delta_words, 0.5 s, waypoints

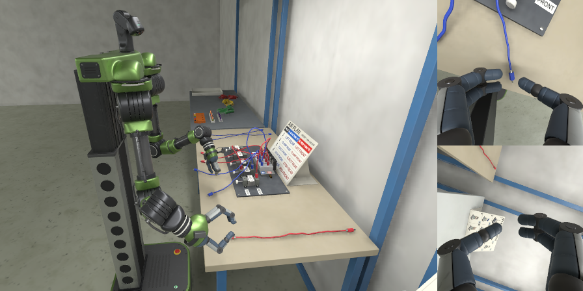R 46 523 580, 94 16 29, 3 -91 42, 24, tips 0 -21 130, 12 20 130, -12 20 131. L -19 687 1175, 17 99 -3, 40 -10 -91, 24, tips 0 21 129, 12 -20 131, -12 -20 131. Base. Camera 804, 0 40 91, 100 0 0

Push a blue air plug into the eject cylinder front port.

R right 0 tipaway 0 open 1t500500499i500500500m500500500 L left 3 down 49 near 16 ccw 14 tipleft 14 close 1t500500500i500500500m500501500 B500500500
